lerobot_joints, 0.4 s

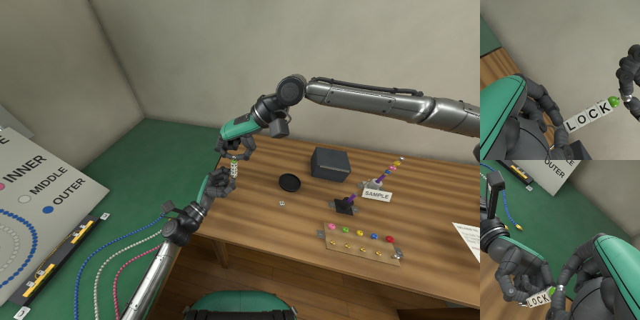R joints 100 40 -91 106 105 -52 -18, 452 18 967, -2 6 -100, 17 98 5, 1, tips 18 34 106, 19 56 108, 6 44 64, -10 41 58, -22 41 52. L joints -11 8 -14 111 112 -23 -11, 452 12 892, 26 -95 19, -97 -26 1, 0, tips 18 -37 106, 19 -55 108, 7 -44 67, -10 -42 60, -22 -41 54. Torso joints 230. Base. Head 0 38. Camera 147 0 1281, 69 0 -72, 0 -100 0
{"right_j1.pos": 100.4, "right_j2.pos": 40.1, "right_j3.pos": -91.1, "right_j4.pos": 106.2, "right_j5.pos": 105.0, "right_j6.pos": -51.6, "right_j7.pos": -18.0, "right_grip.pos": 1, "right_thumb_x.pos": 17.8, "right_thumb_y.pos": 34.2, "right_thumb_z.pos": 106.2, "right_index_x.pos": 18.6, "right_index_y.pos": 56.0, "right_index_z.pos": 107.8, "right_middle_x.pos": 6.4, "right_middle_y.pos": 44.3, "right_middle_z.pos": 64.3, "right_ring_x.pos": -10.4, "right_ring_y.pos": 41.4, "right_ring_z.pos": 57.5, "right_little_x.pos": -21.8, "right_little_y.pos": 41.3, "right_little_z.pos": 52.3, "left_j1.pos": -10.5, "left_j2.pos": 8.0, "left_j3.pos": -13.9, "left_j4.pos": 111.4, "left_j5.pos": 112.3, "left_j6.pos": -22.7, "left_j7.pos": -10.6, "left_grip.pos": 0, "left_thumb_x.pos": 18.1, "left_thumb_y.pos": -36.6, "left_thumb_z.pos": 106.1, "left_index_x.pos": 19.0, "left_index_y.pos": -55.4, "left_index_z.pos": 108.2, "left_middle_x.pos": 6.7, "left_middle_y.pos": -44.3, "left_middle_z.pos": 66.7, "left_ring_x.pos": -10.0, "left_ring_y.pos": -41.8, "left_ring_z.pos": 59.7, "left_little_x.pos": -21.9, "left_little_y.pos": -40.6, "left_little_z.pos": 54.1, "t1.pos": 229.7, "forward.pos": 0.0, "left.pos": 0.0, "turn_left.pos": 0.0, "pan.pos": 0.1, "tilt.pos": 38.0}

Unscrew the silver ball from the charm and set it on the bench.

{"right_j1.pos": 101.2, "right_j2.pos": 47.2, "right_j3.pos": -94.5, "right_j4.pos": 112.4, "right_j5.pos": 94.8, "right_j6.pos": -48.0, "right_j7.pos": -3.1, "right_grip.pos": 0, "right_thumb_x.pos": 18.3, "right_thumb_y.pos": 36.6, "right_thumb_z.pos": 104.5, "right_index_x.pos": 19.3, "right_index_y.pos": 52.1, "right_index_z.pos": 105.8, "right_middle_x.pos": 6.4, "right_middle_y.pos": 44.4, "right_middle_z.pos": 64.4, "right_ring_x.pos": -9.7, "right_ring_y.pos": 41.0, "right_ring_z.pos": 58.1, "right_little_x.pos": -21.4, "right_little_y.pos": 41.3, "right_little_z.pos": 52.2, "left_j1.pos": -10.5, "left_j2.pos": 8.0, "left_j3.pos": -13.9, "left_j4.pos": 111.4, "left_j5.pos": 112.3, "left_j6.pos": -22.7, "left_j7.pos": -10.5, "left_grip.pos": 0, "left_thumb_x.pos": 18.2, "left_thumb_y.pos": -40.1, "left_thumb_z.pos": 105.0, "left_index_x.pos": 18.9, "left_index_y.pos": -52.9, "left_index_z.pos": 106.7, "left_middle_x.pos": 6.6, "left_middle_y.pos": -44.4, "left_middle_z.pos": 66.3, "left_ring_x.pos": -10.0, "left_ring_y.pos": -41.8, "left_ring_z.pos": 59.9, "left_little_x.pos": -21.5, "left_little_y.pos": -40.6, "left_little_z.pos": 54.2, "t1.pos": 229.7, "forward.pos": 0.0, "left.pos": 0.0, "turn_left.pos": 0.0, "pan.pos": 0.1, "tilt.pos": 38.0}
